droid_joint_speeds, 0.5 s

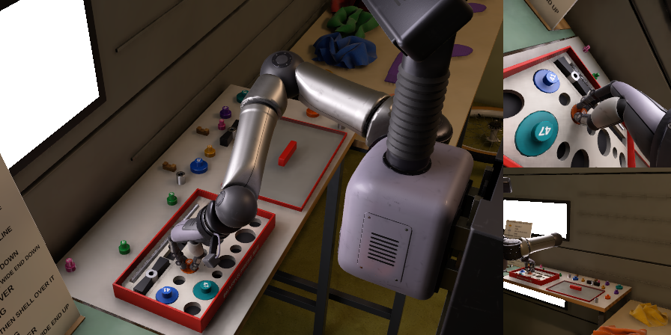R joints 98 17 69 123 49 84 -68, 403 65 33, 3 -3 -100, 100 1 3, 7, tips 13 27 104, 20 44 105, 5 49 105, -9 35 50. Torso joints 808. Base. Camera -88 762 914, 36 -70 -61, -89 -46 0

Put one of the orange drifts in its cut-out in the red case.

[0.00, 0.00, 0.00, 0.00, 0.00, 0.00, 0.00, 0.78, 0.001, -0.020, 0.002, 0.002, 0.014, 0.001, 0.000, 0.017, 0.002, 0.000, 0.000, 0.000, 0.000, 0.000, 0.000, 0.000]
